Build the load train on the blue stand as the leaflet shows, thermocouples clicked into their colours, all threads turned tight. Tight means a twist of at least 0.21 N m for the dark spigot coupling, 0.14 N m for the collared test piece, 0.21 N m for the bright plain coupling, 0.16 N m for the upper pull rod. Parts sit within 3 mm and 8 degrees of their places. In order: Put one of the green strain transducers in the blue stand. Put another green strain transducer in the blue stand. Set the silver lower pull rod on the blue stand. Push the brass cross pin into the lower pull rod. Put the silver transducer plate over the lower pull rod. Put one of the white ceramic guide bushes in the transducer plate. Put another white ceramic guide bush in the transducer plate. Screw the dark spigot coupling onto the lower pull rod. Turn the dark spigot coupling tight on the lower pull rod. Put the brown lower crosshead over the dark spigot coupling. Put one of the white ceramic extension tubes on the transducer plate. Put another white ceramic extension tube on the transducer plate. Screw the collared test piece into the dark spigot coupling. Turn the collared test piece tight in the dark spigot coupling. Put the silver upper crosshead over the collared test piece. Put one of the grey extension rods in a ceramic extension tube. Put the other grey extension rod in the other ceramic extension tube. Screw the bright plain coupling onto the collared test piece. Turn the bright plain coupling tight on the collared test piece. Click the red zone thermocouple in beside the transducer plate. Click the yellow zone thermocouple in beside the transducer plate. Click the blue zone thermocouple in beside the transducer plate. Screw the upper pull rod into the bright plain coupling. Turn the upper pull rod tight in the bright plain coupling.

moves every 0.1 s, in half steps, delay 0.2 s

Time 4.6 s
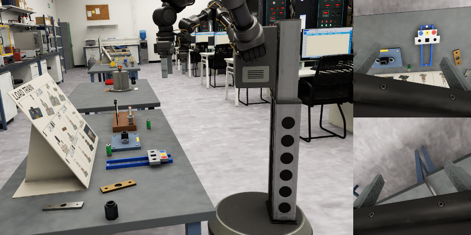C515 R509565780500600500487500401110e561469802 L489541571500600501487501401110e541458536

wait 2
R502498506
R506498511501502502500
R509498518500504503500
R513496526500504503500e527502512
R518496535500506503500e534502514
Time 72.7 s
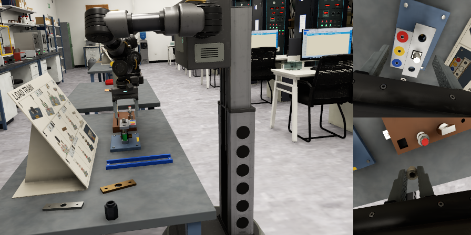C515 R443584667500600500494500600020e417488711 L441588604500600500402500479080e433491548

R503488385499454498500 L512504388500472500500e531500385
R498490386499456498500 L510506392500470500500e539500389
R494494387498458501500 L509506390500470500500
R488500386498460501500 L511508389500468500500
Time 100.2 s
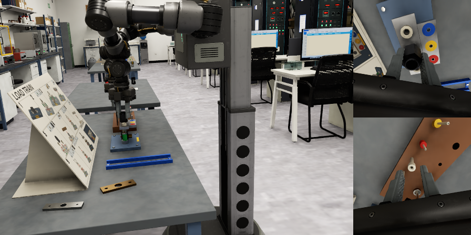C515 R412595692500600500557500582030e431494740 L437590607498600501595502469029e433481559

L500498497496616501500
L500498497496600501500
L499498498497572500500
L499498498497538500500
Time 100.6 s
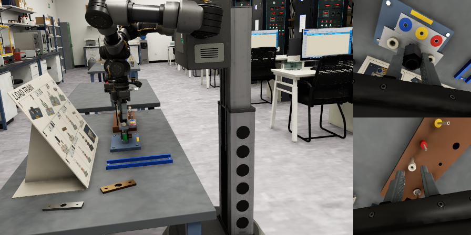C515 R412595692500600500557500582030e431494740 L437590607499600501529501404029e434479561

L500498497498514501500
hold
hold
L499498498498500501512
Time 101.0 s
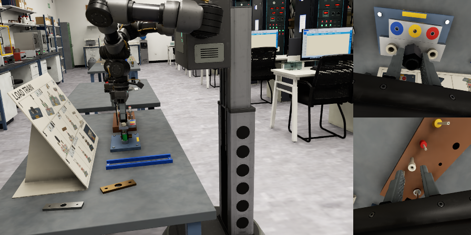C515 R412595692500600500557500582030e431494740 L437591607499600501504501400029e434477562

hold
hold
hold
L501500502500492500500
L501500502500450500500
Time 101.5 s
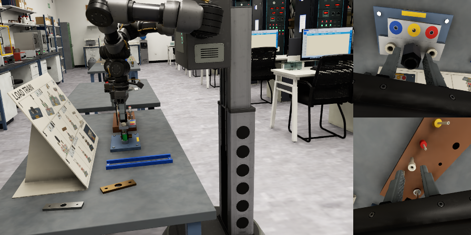C515 R412595692500600500557500582030e431494740 L437590607499600501504501400042e434477562

L501500502502404499500
L502500499503382500500
L500500497503376500500
L502500499503376500500
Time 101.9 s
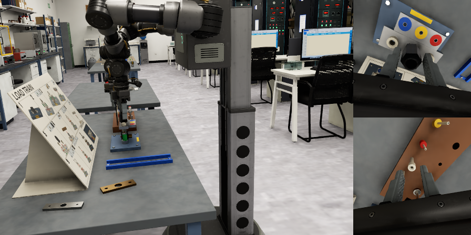C515 R412595692500600500557500582030e431494740 L437590607499600500547501412041e434479561

L500500500502376499500
L500502500502376499500e498522488
L500500500502376499500
L501500502503376500500
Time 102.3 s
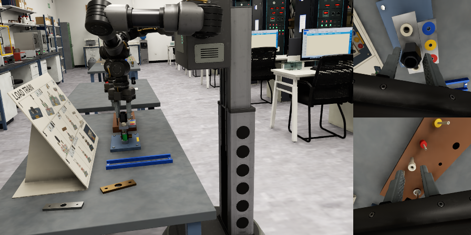C515 R412595692500600500557500582030e431494740 L437590607499600501598501481041e433485556

L500500500501376502500
L502500499500376500500
L500500500502376499500
L500500500503374500500e501522492
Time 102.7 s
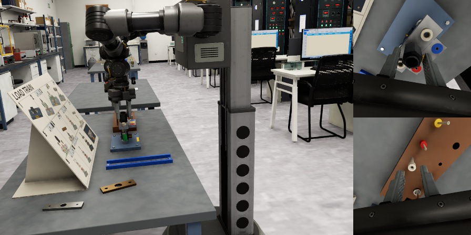C515 R412595692500600500557500582030e431494740 L437590607499600501576501565041e433490554

L500500500501374502500
L500500500503376500500e500508500
L502502499502378499500e500500503
L500500500502374499500
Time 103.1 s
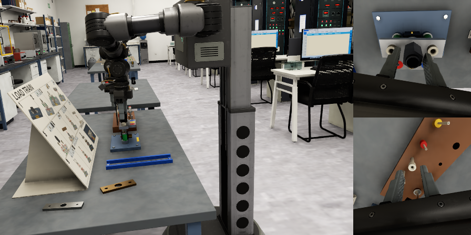C515 R412595692500600500557500582030e431493739 L437590607499600500497500600041e433495552

L500498500502376499500e500496503
L502500499503376500500e499494506
L500498500503376500500
L502500499502376499500e500500503
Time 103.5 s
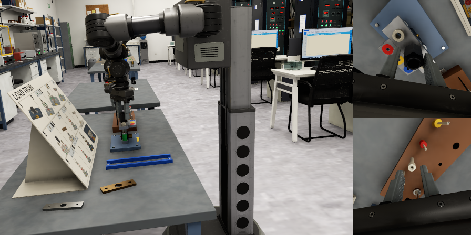C515 R412595692500600500557500582030e431493739 L437590607499600501420499560041e433496552

L500502500502378499500e499496506
L500500500503392500500
L500500500502412499500e500506497
L500500500500446500500e499490508
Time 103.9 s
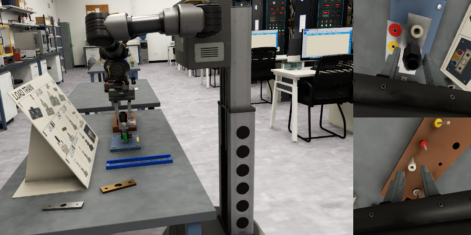C515 R412595692500600500557500582030e431494739 L437590607499600500403499478041e433495552

L500498500500476500460
L503498500500494500460
L502500499500500500460e500494503
L500500500500500500466
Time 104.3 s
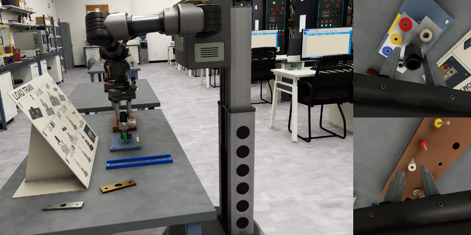C515 R412595692500600500557500582030e431493740 L437590607499600500416499446041e433494552

hold
hold
L500500500500508500500
L500500500500550500500
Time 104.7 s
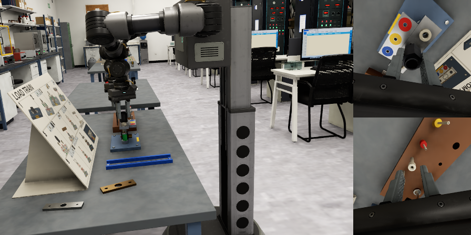C515 R412595692500600500557500582030e431493739 L437590607499600500416499446030e433494553

L500500500498596501500
L500500500498620501500e500474513
L500500500497624500500
L501500502497624500500
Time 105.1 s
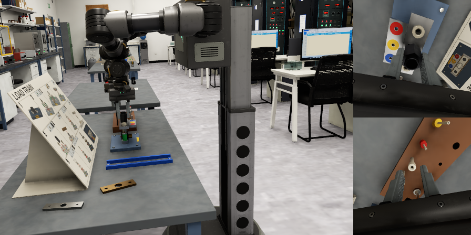C515 R412595692500600500557500582030e431493739 L437590607499600500401499489029e433492553

L503500500498624501500e501476514
L503500500500624500500
L503500500499624498500e502472519
L503500500497626500500
